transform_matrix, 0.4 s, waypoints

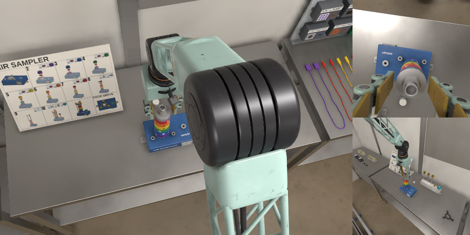R 810 11 1101, 0 0 -100, 0 100 0, 69. Base. Camera 318 148 2151, 39 -15 -91, -25 -97 5
matrix: -1.000 -0.002 0.000 0.810 -0.002 1.000 0.001 0.011 0.000 0.001 -1.000 1.101; gripper: 0.069
base: 0.000 0.000 0.000

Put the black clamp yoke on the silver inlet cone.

matrix: -1.000 -0.002 0.000 0.810 -0.002 1.000 0.001 0.010 0.000 0.001 -1.000 1.114
